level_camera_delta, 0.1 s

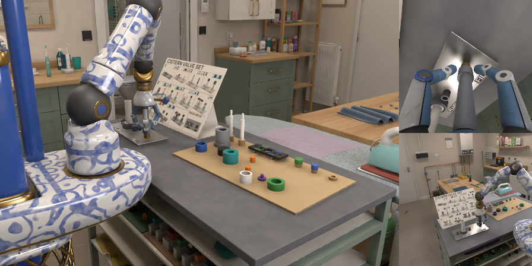R -205 450 1409, 1 100 1, -79 1 -61, 39, tips 0 -27 147, 23 14 147, -24 14 147. Base. Camera 503, 0 32 95, 100 0 0

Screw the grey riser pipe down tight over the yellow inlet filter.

R501500500500464500496t500503500i497498500m503498500
